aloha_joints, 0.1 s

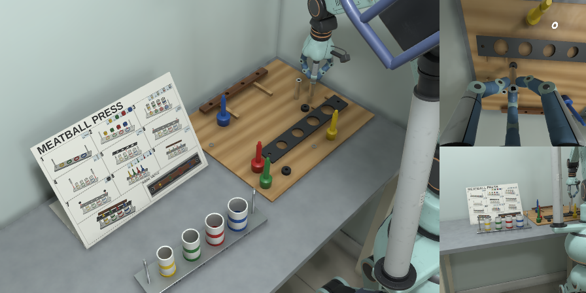R joints 5 22 96 0 52 -80, 492 -46 152, 1 -1 -100, 25 97 -1, 12, tips 0 -13 145, 12 7 146, -12 7 145. Torso joints 239. Base. Camera -393 835 1128, 59 -36 -73, -53 -85 0
[0.087, 0.382, 1.673, 0.003, 0.913, -1.402, 0.08, 0.000, -0.013, 0.145, 0.012, 0.007, 0.146, -0.012, 0.007, 0.145, 0.239, 0.000, 0.000, 0.000]

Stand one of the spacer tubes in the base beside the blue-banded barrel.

[0.012, 0.287, 1.802, -0.007, 0.887, -1.348, 0.00, 0.000, -0.001, 0.139, -0.005, -0.003, 0.135, 0.004, -0.001, 0.136, 0.239, 0.000, 0.000, 0.000]
